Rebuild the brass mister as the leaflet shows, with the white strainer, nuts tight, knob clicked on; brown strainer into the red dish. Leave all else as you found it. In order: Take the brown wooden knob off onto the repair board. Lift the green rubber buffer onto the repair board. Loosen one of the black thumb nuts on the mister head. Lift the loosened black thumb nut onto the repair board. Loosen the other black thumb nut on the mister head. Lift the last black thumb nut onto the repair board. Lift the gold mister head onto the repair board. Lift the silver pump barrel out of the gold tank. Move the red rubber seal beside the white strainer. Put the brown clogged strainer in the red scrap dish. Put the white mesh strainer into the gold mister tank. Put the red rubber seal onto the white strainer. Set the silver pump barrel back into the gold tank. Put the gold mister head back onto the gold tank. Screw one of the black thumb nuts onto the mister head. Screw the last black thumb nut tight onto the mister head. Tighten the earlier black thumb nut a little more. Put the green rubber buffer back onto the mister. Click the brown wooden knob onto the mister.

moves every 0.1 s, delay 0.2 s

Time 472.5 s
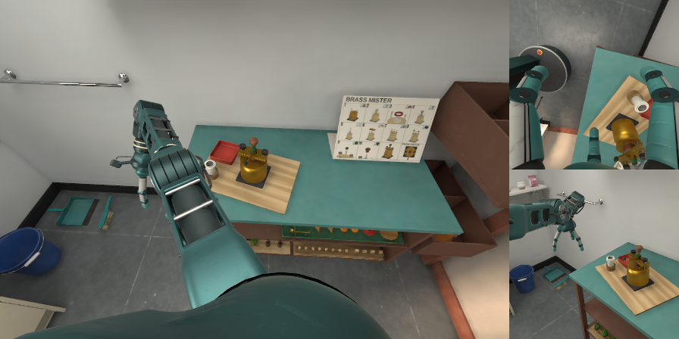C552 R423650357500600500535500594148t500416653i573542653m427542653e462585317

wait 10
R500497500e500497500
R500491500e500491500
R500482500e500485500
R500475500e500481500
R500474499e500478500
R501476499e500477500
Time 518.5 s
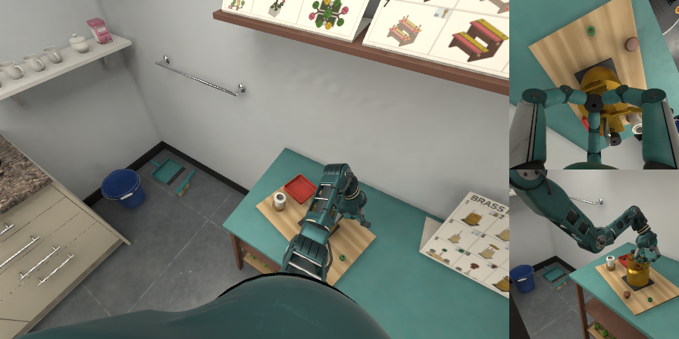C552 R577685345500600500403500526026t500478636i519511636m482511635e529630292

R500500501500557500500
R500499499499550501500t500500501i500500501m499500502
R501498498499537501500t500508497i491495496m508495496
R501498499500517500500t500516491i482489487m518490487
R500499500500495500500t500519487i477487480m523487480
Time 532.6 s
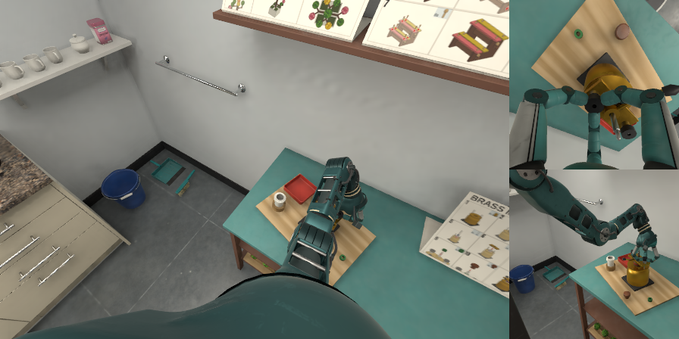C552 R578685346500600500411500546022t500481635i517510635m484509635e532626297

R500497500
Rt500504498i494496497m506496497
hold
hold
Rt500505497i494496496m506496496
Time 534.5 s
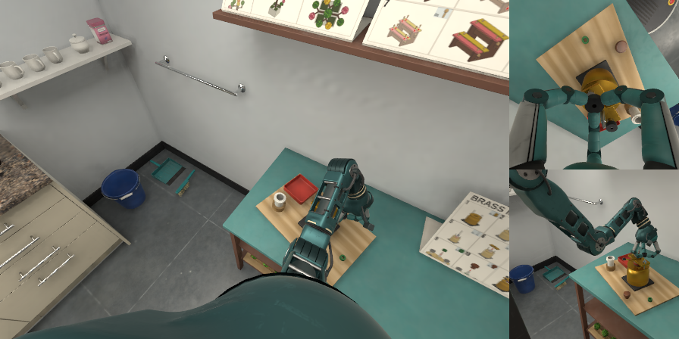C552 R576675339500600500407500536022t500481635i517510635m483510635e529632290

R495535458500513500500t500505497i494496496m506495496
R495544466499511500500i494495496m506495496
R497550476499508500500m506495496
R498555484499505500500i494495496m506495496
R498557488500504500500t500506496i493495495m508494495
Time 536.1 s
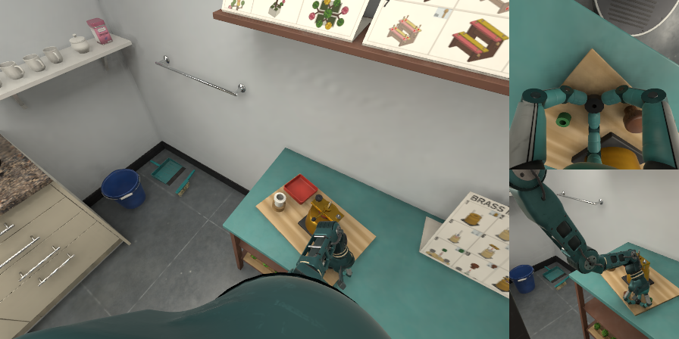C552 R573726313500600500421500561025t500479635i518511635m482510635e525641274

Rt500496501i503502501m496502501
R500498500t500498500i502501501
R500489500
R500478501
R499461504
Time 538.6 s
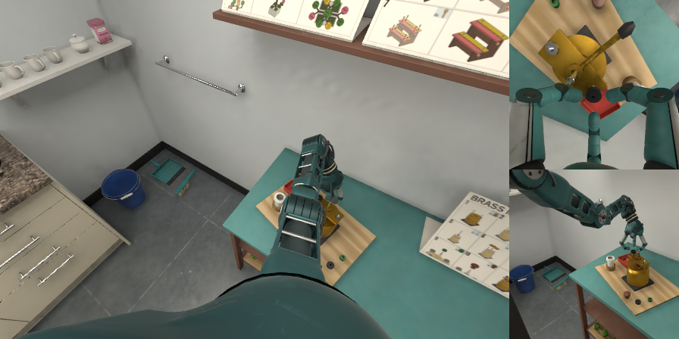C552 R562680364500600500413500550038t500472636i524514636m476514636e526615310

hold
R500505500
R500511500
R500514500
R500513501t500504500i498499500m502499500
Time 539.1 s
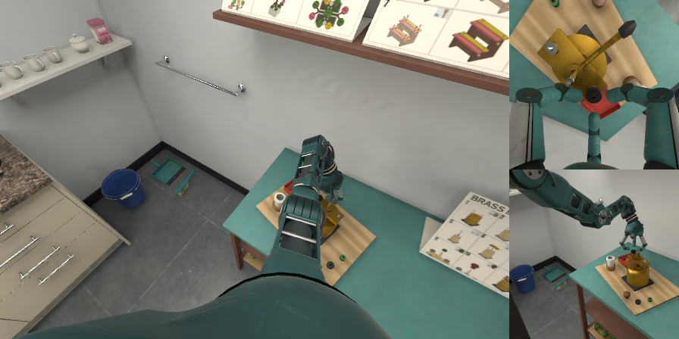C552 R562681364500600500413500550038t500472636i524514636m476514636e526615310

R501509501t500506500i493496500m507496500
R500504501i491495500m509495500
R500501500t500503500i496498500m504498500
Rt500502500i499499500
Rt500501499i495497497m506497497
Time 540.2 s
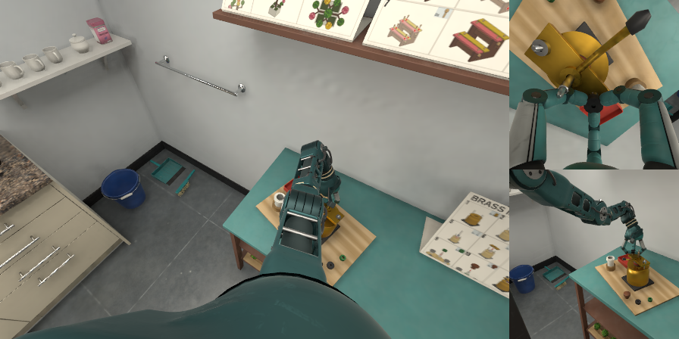C552 R562686364500600500413500550020t500481634i516509635m485509635e526612312

R501497499t500514491i479488483m522487482
Rt500512491i480489484m521488483
Rt500512492i481489485m520489484
Rt500511493i482490486m519489485
Rm518489485
R501498499500492500500t500510493i483490487m518490486
R501498499500479500500
R501498499500463500500
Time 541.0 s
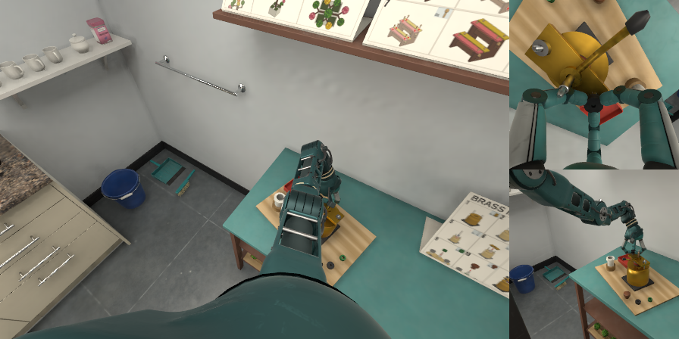C552 R562686364500600500413500550021t500480635i516509635m484509636e526613311

R501498499501449500500
R501499499501441500500
R501499499501438500500
R501498499501444500500t500506497i490495494m510494494
R501498499501454499500t500501500i499500500m501500500
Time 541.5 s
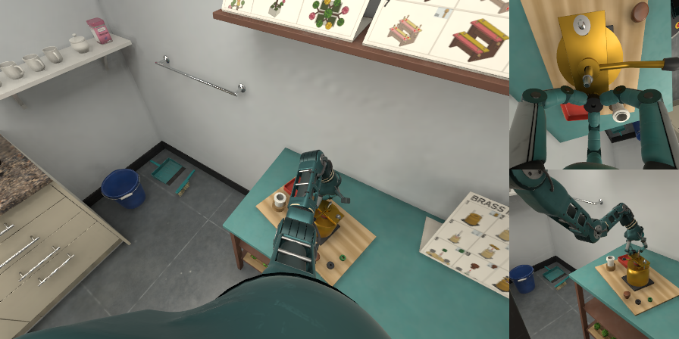C552 R562686364499600499401499483021t500480635i516509635m484509636e523627299

R501499500501469499500t500499500i501500500m499500500
R501499500501485500500t500498499i501500499
R501500500501503501500t500498499i501501499m500500499
R501500500501520500500t500498499i502501499m499501499
R500500500500536500500
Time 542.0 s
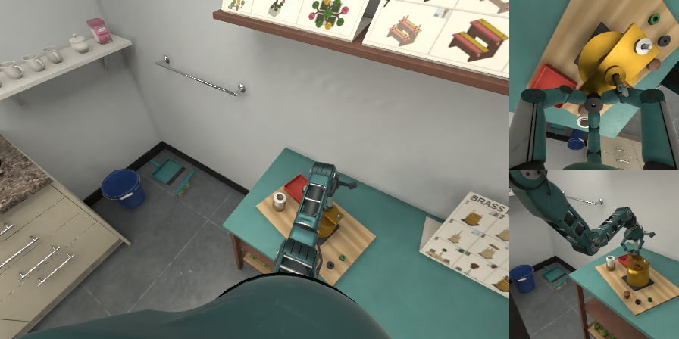C552 R562686364500600499435500424025t500478635i518510636m482510637e524633290

R499500500500550500500
R500499501500558500500m500500499
R500499502500561500500
R501499501499556500500t500501502i500500501
R501499500499546499500t500505499i494497497m507496496
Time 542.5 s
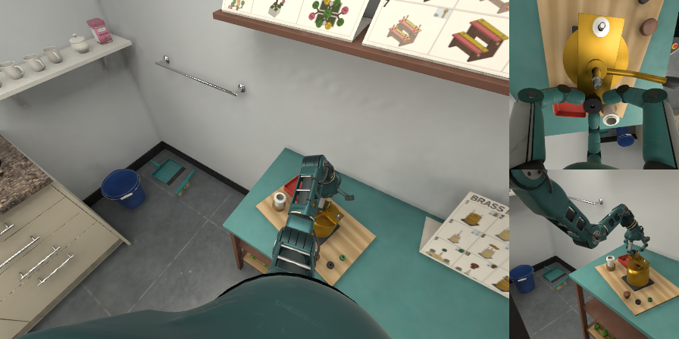C552 R562686363499600500401499483029t500476634i519511635m481511636e523628298

Rt500512495i485491490m516491490
R500499500500493500500t500517489i478487482m522487482
R500499500500467501500t500513492i481489484m520488484
R500499499500450501500t500509495i485491489m516491489
R499500499500441500500t500505497i489494493m511494493
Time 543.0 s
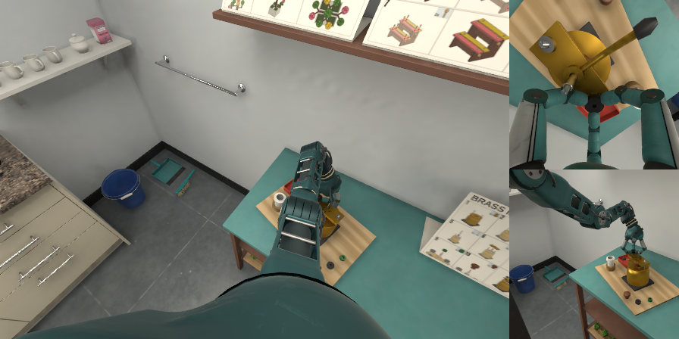C552 R562686363500600500408500538023t500481634i517510635m483510635e525617308

R499500499501438500500i490494493
R500500499501444500500t500502499i495497497m506497497
R500500499501454500500t500501500i500500501m501500500
Rt500499500i501501500m499500500
R500500500501506500500t500499500i502501500m499501500
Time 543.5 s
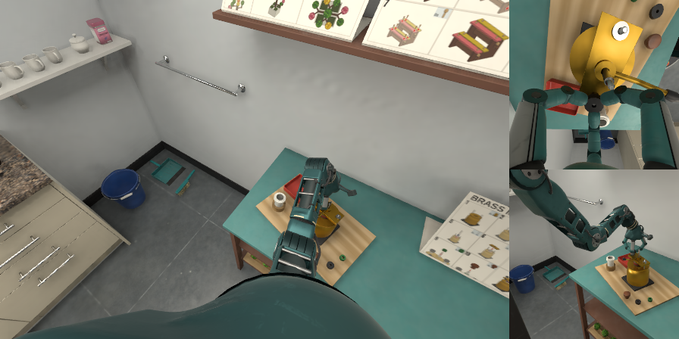C552 R562686364499600499416499445022t500480634i517510635m483510635e523631293

R500501499500533500500t500498499i502501499m499501499
R499500500500550500500
R499500501500558500500
R500500502500561499500
R501499501500556499500t500499502i501501501m499501501
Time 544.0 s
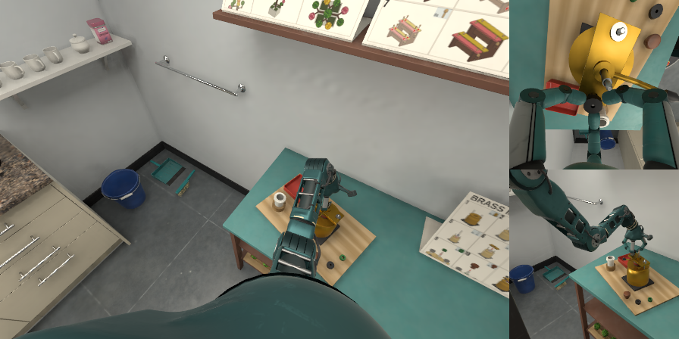C552 R562686363499600499407499463028t500478634i519511635m480511635e523630295

R501498500500545499500t500507498i491495495m509495495
R500499499500530500500t500514493i482489487m518489487
R500499499499514500500t500519488i477486480m524486479
Rt500514491i481489485m520488484
R500499500500500500500t500510494i485492490m516491489
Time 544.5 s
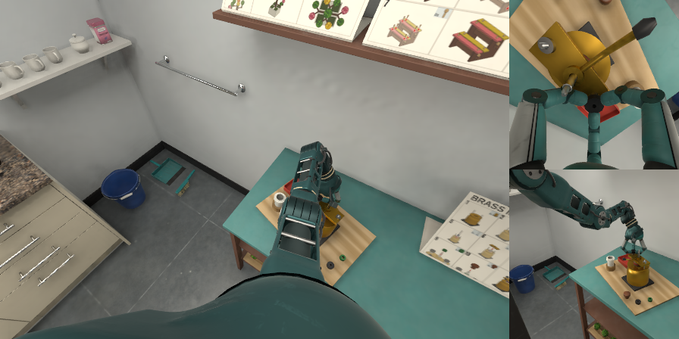C552 R562686363500600500412500547023t500481634i517510634m482510635e526615310

Rt500509495i487492491m514492490
Rt500507496i489494493m512493492
Rt500504498i493496496m508495495
R500500500500498500500t500503498i494497496m507496496
R500500500500486500500i495497497m506497496
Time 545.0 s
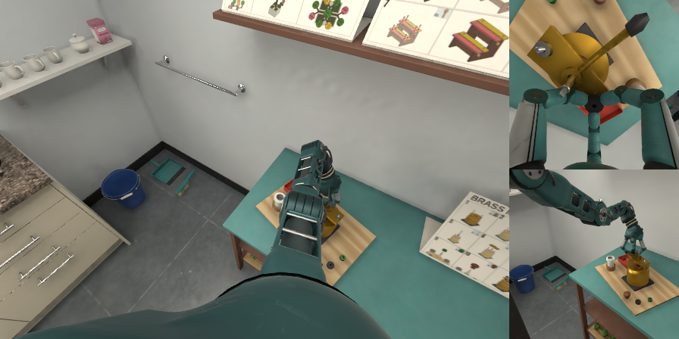C552 R562686364500600500413500550023t500481635i517510635m482510635e526613311

R500500500500472500500t500502498
R500500500500456501500t500502499i495498497m505497497
R500500500500445501500
R500500499501440500500t500504499i495497497m506497497
R500500499501441500500t500503498m505497497
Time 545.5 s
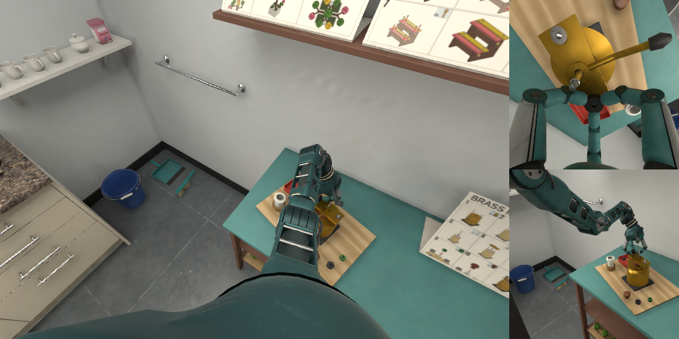C552 R562686364499600499401500515023t500480635i517510635m483510635e524622304

R500500499501449500500t500501499i498499499m502499499
R500500500501463500500t500499500i501500500m499500500
R500500500500492500500t500498500i501501500
R500500499500521500500t500498500i502501500m499501500
R500500499500543500500
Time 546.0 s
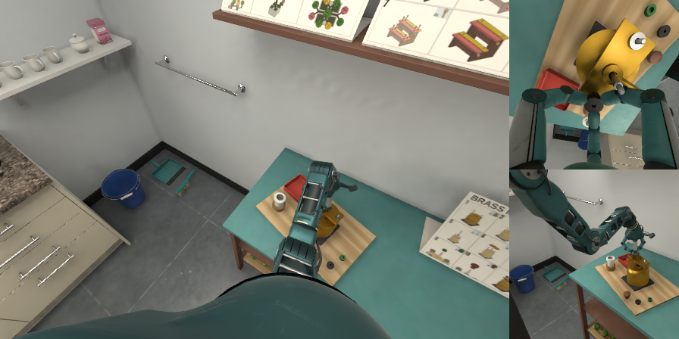C552 R562686364500600500429500429025t500479635i517510635m482511635e524633291

R500500501500555500500
R500500501499560500500m500500499
R500500501499559499500t500502502i499499502m501499501
R501499500499551499500t500503500i497498499m504498499
R501499500500537499500t500510495i487493492m513493492
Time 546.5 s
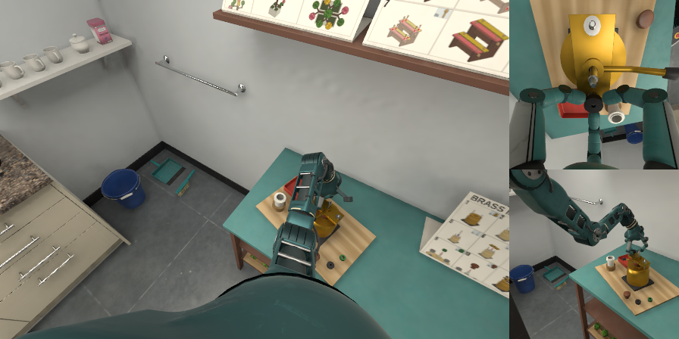C552 R562686364499600500400499494028t500477635i519511635m481511635e523626300

R500499499500508500500t500516490i480488484m520488484
R500499500500479500500t500513492i483490487m518490487
R500498500500457500500t500509495i488493492m512493492
R500498499500445500500t500505497i492496495m508495495
R500498499500440500500t500504498i494497497m506496497
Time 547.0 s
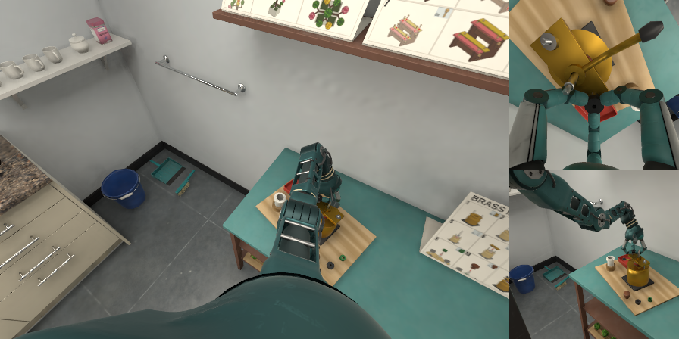C552 R562686363500600500405500532021t500481635i516509634m484509634e525619307

R500499499501440500500t500503498i496498497m505497497
R500499499501449500500t500501499i498499499m502499499
R500499499501463500500t500500499i500500499m500500499
R500499500501492500500t500499500i501500500
R500500500501520501500i501501499m499500499
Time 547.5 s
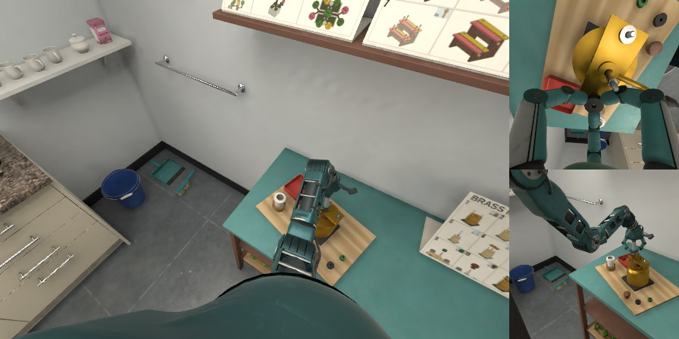C552 R562686364500600499421500438023t500480636i517510635m483510636e523632292

R499500500500543501500t500498499i502501499m499501499
R499500500500555500500
R500500501499560500500i501501500
R500500501499560500500t500502502i499500502m501499502
R501499500500551499500t500503500i497498499m503498499
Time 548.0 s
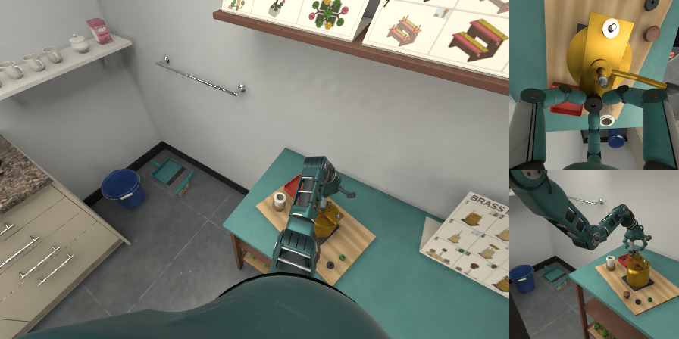C552 R562686364499600500404500473028t500477635i519511635m480511635e523629297

R501499499500536499500t500511494i486492491m514492491
R500499499499508500500t500501500i499499500m502499500
R500499500499480500500t500506497i491495495m510494494
R500499500500457500500t500509495i487493492m513492491
R500499499501445501500t500507496i489494493m511494493
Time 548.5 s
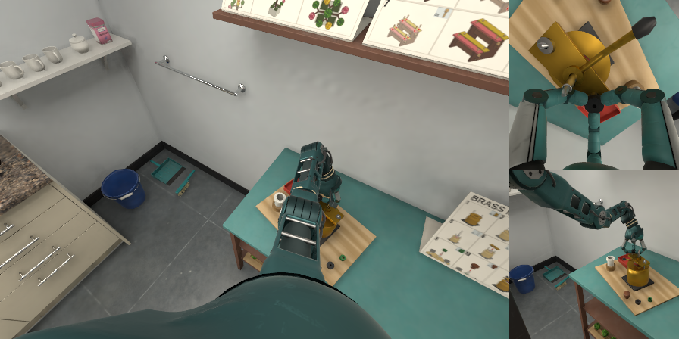C552 R562686363500600500409500542023t500481635i517510635m482510635e525616309

R500499499500440501500i491495494m509495494
R500499499500440500500t500504498i493496496m507496496
R500499499501449499500t500501499i498499499m502499499
R500499499502463499500t500499500i501500500m499500500
R500500499501492500500t500499500i501501500
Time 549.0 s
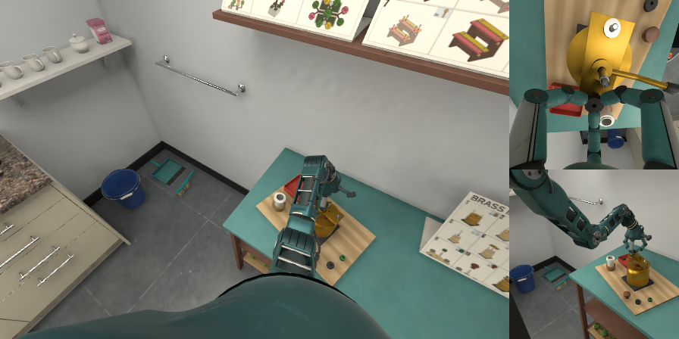C552 R562686363499600499412499453022t500481635i517510635m483510635e523630294

R500500500500520501500t500498500i502501500m499501500
R499501500500542501500m499501499
R499500500500555500500t500499499
R500500501500561499500
R501499501500560499500t500502501i498499501m501499501
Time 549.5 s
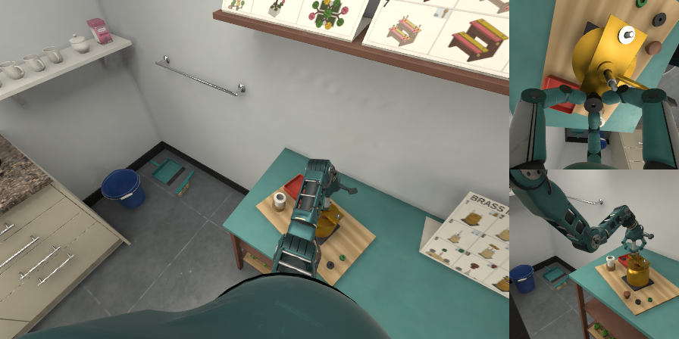C552 R562686364499600500412499453028t500478636i519511636m481511636e523631294

R500499501500550499500t500503500i496498498m503498499
R500499500500538500500t500509496i488493492m512493493
R500499500499522500500t500515491i481489485m519489486
Rt500513492i484491488m516491488
R501498499500501500500t500510494i486492491m514492491
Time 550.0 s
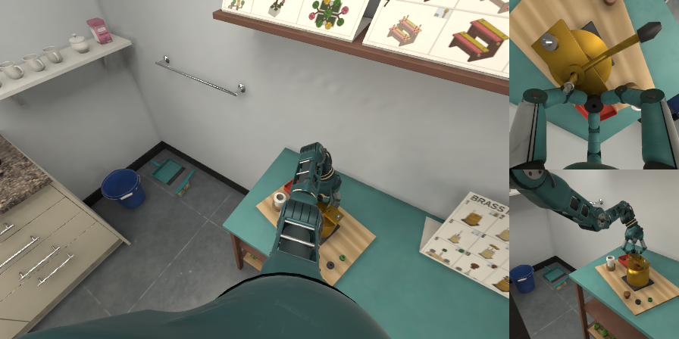C552 R562686363500600500410500544023t500480635i517510635m482510635e525616309

Rt500508495i489493493m511494493
Rt500506496i491495494m509495494
R500499499500498500500t500503497i494497496m506497496
R500499500500486500500t500502498i496498497m504498497
R500499500500471500500t500501499i497498498m503498498
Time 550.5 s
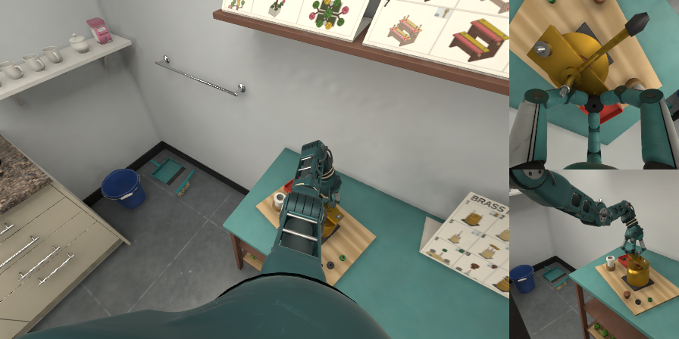C552 R562686363500600500413500550022t500481636i517510635m483510635e526613311

R500499500500456500500
R500499500500445500500t500502499
R500500499501440500500t500503498i496497497
R500500499501441500500i497498498
R500499500501449500500t500501499i499499499m501499499
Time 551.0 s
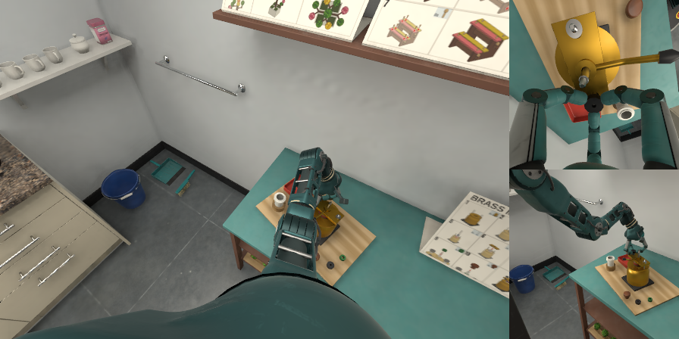C552 R562686364500600499400499494024t500480636i517510635m482510635e523626301

R500499500500463500500t500499500i501500500m499500500
R500500499500492500500t500498500i501501500m499501500
R500500499500521500500t500498500i502501500m498501500
R499501500500543500500t500498500
R499500501500555500500
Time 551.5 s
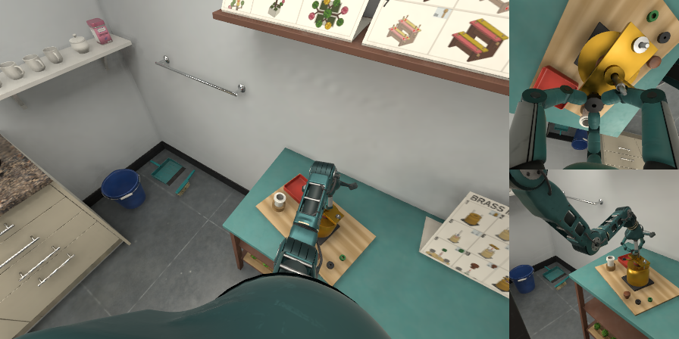C552 R562685364500600500429500430026t500479636i518510636m481511636e523633291

R500500501500560500500t500499500
R501499500500560500500t500503501i498499501m501499501
R501499500499551499500t500502500i498499499m502499499
R501499500499536499500t500508496i490494494m510494494
R500499500499508500500t500499500i499500500m501500500
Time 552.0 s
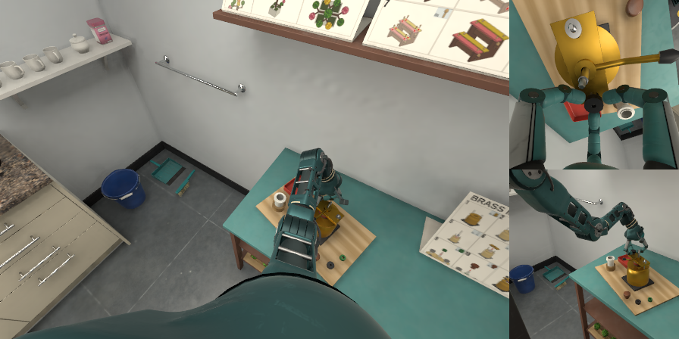C552 R562686364499600501401499516029t500477636i519511636m480512636e524623303

R500499500500480500500t500504498i494496497m506497497
R500499500500457500500t500508496i488493492m511494493
R500500499500445500500t500510494i485491489m513493491
R500500499500440500500t500507496i489494492m509495494
R500500499500440500500t500505497i492495495m507496496
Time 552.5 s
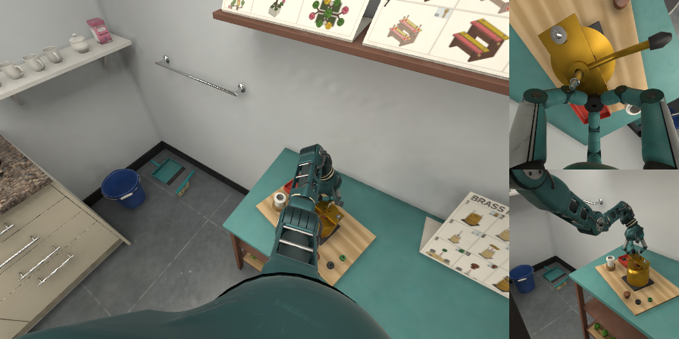C552 R562686364500600500401500515022t500480635i517510635m483510635e524622304

R500499499501449500500t500502499i497498498m502499499
R500499499501463500500t500499500i501500500m499500500
R500500499501492500500t500499500i501501500
R500500499500520501500t500498500i502501500m499501500
R500501500500543501500
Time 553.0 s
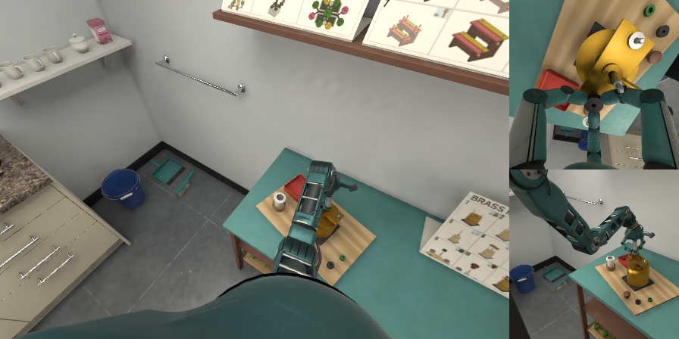C552 R562685364501600499429500430024t500480635i517510636m482510635e523633291

R500500501500555500500
R500500501500560499500t500499499m499500499
R500499501500560499500t500502501i498499501m499501501
R500499501500551499500t500505499i494496497m506497498
R501499500500536500500t500511495i486492491m514492492
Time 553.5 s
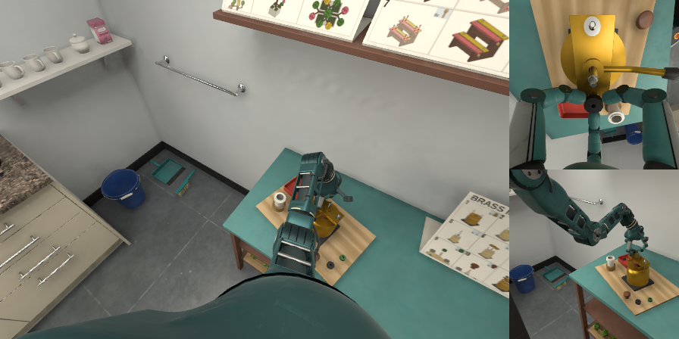C552 R562686364499600500400499494028t500477635i519511636m481511635e523626300

R500499500500508500500t500515490i481489484m520489485
R500499500499480500500t500511493i485491488m515491489
R500499500500457501500t500507496i490494493m510494494
R500499500500444501500t500504498i494496496m506496497
R499499499500440500500t500503498i495497496m505497497
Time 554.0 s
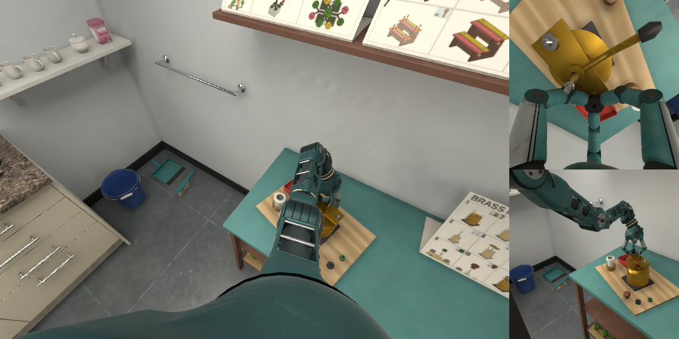C552 R562686363500600500405500532022t500481635i516509635m483510635e524619307

R499499499500441499500t500502499i496498498m504498498
R500499500501449500500t500501499i499499499m501499499
R500499500501463500500t500501500i501500500m499500500
R500500499501492500500t500499500
R500500499500520500500t500498500i501501500m499501500
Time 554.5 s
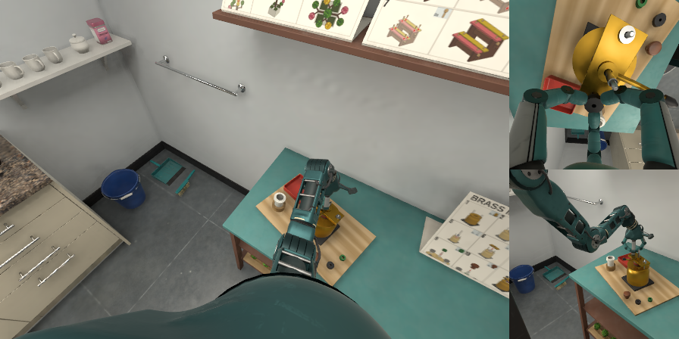C552 R562685364500600499421500438023t500480636i517510636m482510635e523632292

R499501500500542501500t500498499i502501499m498501499
R499500501500555500500i502501500
R500500500500561500500
R501499501500560499500t500502501i498499501m501499502
R501499500499551499500m502499502
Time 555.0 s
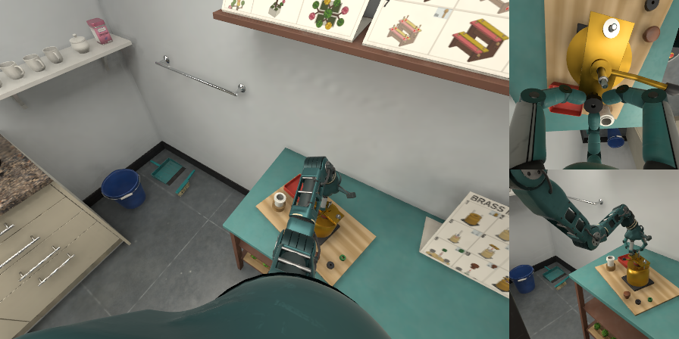C552 R562686364499600500404499472029t500478635i519511636m480512635e523629297

R500499500499539499500t500502501m503498501
R500499499499522500500t500503498i495497497m504498497
Rt500507496i490494493m509495494
Rt500509494i487493490m511493491
Rt500505497i492495494m508495494
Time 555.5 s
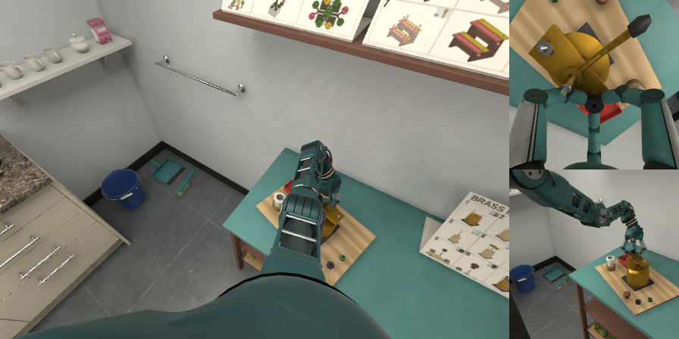C552 R562685363500600500413501549025t500480636i518510637m481511636e526614311

Rt500504498i493496496m507496496
Rt500503498i494497496m506497496
R500499501i495497497m505497497
R500499502t500502499
Ri495498497m504497497
R500499502501500500500
